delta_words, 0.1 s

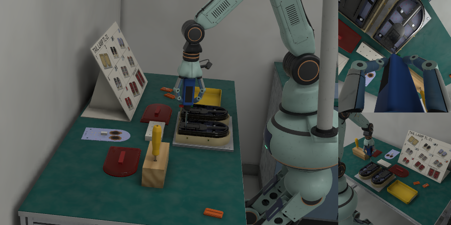R 113 684 1689, 1 100 -2, 11 -2 -99, 38, tips 0 -23 144, 25 14 145, -26 12 145. Base. Camera 871, 3 40 91, 100 -6 0

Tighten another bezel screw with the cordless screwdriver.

R right 1 up 18 away 9 cw 1 close 15t500528484i462477472m541482471 B500500500
